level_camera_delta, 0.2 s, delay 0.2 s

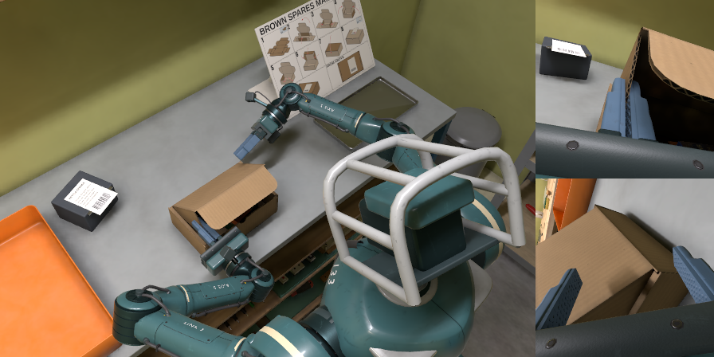R -68 1014 883, -68 45 -58, -11 72 69, 94. L -160 1015 658, -70 -11 71, 72 -7 69, 2. Base. Camera 1131, 0 79 62, 100 -1 0

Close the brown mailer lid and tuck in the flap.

R481510463501501500500 L499504500498500498498 B500500500
